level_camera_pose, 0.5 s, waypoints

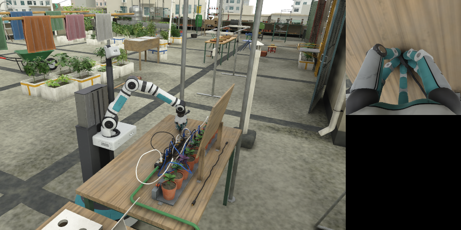R 94 961 1931, 5 93 37, -14 37 -92, 25, tips 0 -23 146, 13 -4 147, 11 14 146, -12 16 146, -15 -4 147. Base. Camera 983, 1 40 92, 100 -3 0
R524740733505593537486537408025t500500500i500500500m500500500r500500500l500500500 B500500500

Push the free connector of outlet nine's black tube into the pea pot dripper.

R524740733505593536486537408032t500536474i455515448m471461452r528462455l547516447
